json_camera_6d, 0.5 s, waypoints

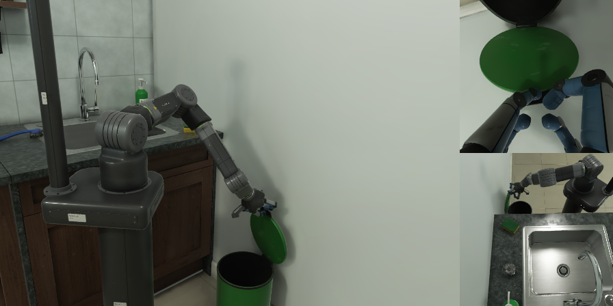R 140 248 1479, 46 57 68, 13 -80 59, 6, tips 0 1 146, 23 0 108, 0 23 108, -23 0 108. Camera 1320, 5 -94 -33
{"arm": {"position": [0.140, 0.248, 1.479], "rotation": [-0.879, 0.181, 0.442, 0.131, -0.799, 0.587], "gripper": 0.006, "thumb": [0.000, 0.001, 0.146], "index": [0.023, 0.000, 0.108], "middle": [0.000, 0.023, 0.108], "ring": [-0.023, 0.000, 0.108]}}

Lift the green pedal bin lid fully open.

{"arm": {"position": [0.172, 0.236, 1.493], "rotation": [-0.889, 0.248, 0.385, 0.040, -0.795, 0.605], "gripper": 0.006, "thumb": [0.000, 0.001, 0.146], "index": [0.024, 0.000, 0.108], "middle": [0.000, 0.024, 0.109], "ring": [-0.023, 0.000, 0.109]}}
